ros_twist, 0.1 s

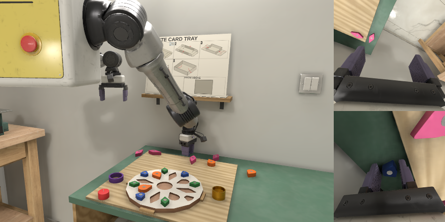R 568 -427 870, 0 0 -100, -84 54 0, 40. L 442 -76 1166, 0 0 -100, 0 100 0, 94. Base. Camera -552 -378 1290, 98 6 -18, 6 -100 1

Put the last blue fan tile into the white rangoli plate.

right_twist: {linear: {x: -0.004, y: 0.000, z: 0.000}, angular: {x: 0.00, y: 0.00, z: 0.00}}
right_gripper: {position: 0.000}
left_twist: {linear: {x: 0.000, y: 0.000, z: 0.000}, angular: {x: 0.00, y: 0.00, z: 0.00}}
left_gripper: {position: 0.094}
cmd_vel: {linear: {x: 0.000, y: 0.000}, angular: {z: 0.00}}
